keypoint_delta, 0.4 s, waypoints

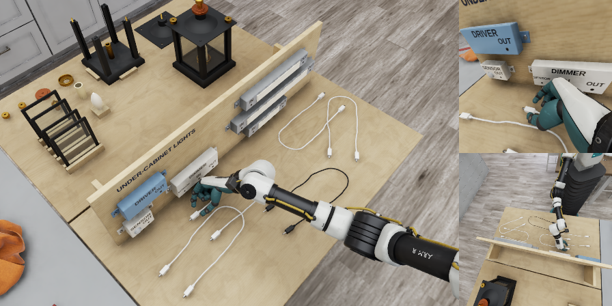R -95 1019 509, -47 74 -49, -72 0 69, 12, tips 15 27 124, 16 66 125, 6 43 75, -10 40 66, -21 39 60. Base. Camera 1058, 0 82 57, 100 0 0

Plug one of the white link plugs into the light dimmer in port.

R491521495505505502499504508t500500500i500500500m500500500r500500501l501500500
